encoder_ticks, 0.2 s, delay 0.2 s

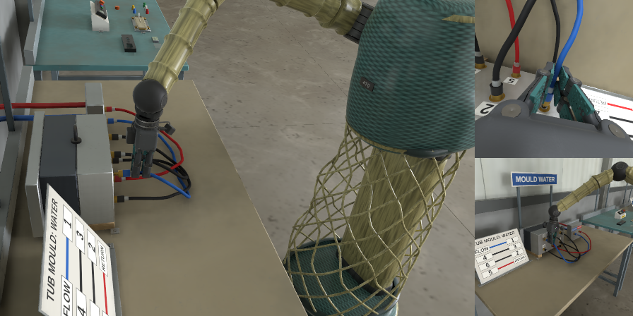R joints 111 10 36 73 -54 -51 54, 916 -61 160, 9 -2 -100, 20 98 0, 12. Torso joints 768. Camera 1252 961 925, -45 -71 -54, -88 46 12
3308,2160,2463,2881,1437,1469,2662,12,768

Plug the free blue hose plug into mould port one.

3298,2157,2464,2858,1442,1462,2648,0,768
